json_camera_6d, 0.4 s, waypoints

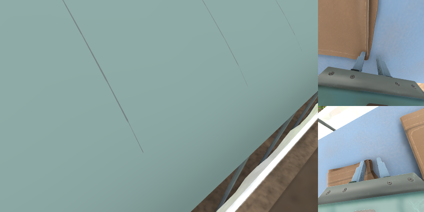R 291 127 1440, 49 83 27, -76 56 -34, 34. L -69 -50 1633, -10 80 60, -77 32 -55, 34. Base. Camera 1065, 2 -75 -66
{"right": {"position": [0.291, 0.127, 1.440], "rotation": [0.427, 0.037, -0.903, -0.760, 0.556, -0.337], "gripper": 0.034}, "left": {"position": [-0.069, -0.050, 1.633], "rotation": [0.629, 0.514, -0.583, -0.771, 0.318, -0.552], "gripper": 0.034}, "base": [0.000, 0.000, 0.000]}

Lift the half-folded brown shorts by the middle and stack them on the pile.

{"right": {"position": [0.270, 0.117, 1.413], "rotation": [0.487, 0.032, -0.873, -0.771, 0.486, -0.412], "gripper": 0.034}, "left": {"position": [-0.079, -0.063, 1.609], "rotation": [0.629, 0.513, -0.584, -0.760, 0.251, -0.599], "gripper": 0.034}, "base": [0.000, 0.000, 0.000]}
